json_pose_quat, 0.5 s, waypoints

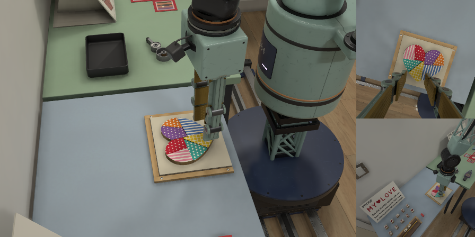R 420 393 881, 0 0 -100, 14 -99 0, 51. Base. Camera 586 990 1511, -12 -69 -71, -99 17 1
{"arm": {"position": [0.420, 0.393, 0.881], "rotation": [0.002, -0.998, -0.069, -0.001], "gripper": 0.051}, "base": [0.000, 0.000, 0.000]}

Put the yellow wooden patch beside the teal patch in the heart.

{"arm": {"position": [0.421, 0.393, 0.927], "rotation": [0.000, -0.998, -0.069, 0.001], "gripper": 0.116}}
